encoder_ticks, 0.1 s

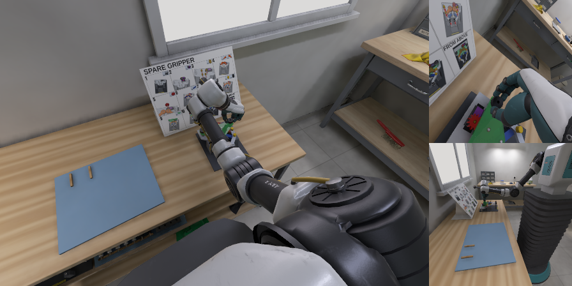R joints 32 8 69 -29 -98 84, 514 -405 889, 1 1 -100, -5 -100 -1, 17, tips 17 29 124, 25 61 126, 6 61 125, -10 42 56, -22 41 51. Torso joints 400. Base. Head -31 53. Camera 62 -43 1493, 51 -31 -80, -52 -85 0
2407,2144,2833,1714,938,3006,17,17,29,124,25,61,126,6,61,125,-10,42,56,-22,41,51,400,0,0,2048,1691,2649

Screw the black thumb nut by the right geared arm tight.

2529,2135,2625,1720,833,3290,2,18,45,119,22,50,122,5,52,121,-10,42,57,-21,41,52,400,0,0,2048,1692,2649
